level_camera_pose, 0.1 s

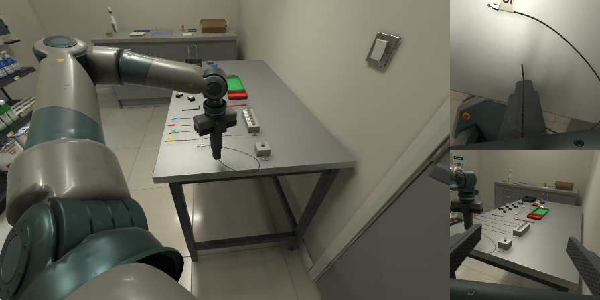R 403 225 236, -46 10 88, 89 6 46, 128. L -30 450 506, 0 100 0, 87 0 49, 0. Camera 489, 0 64 76, 100 0 0
R601556309454510588589506546128 L492612376500600500587500549000

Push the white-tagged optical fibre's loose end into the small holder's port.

R601556309454509588589506546128 L496612373500600500596500529001
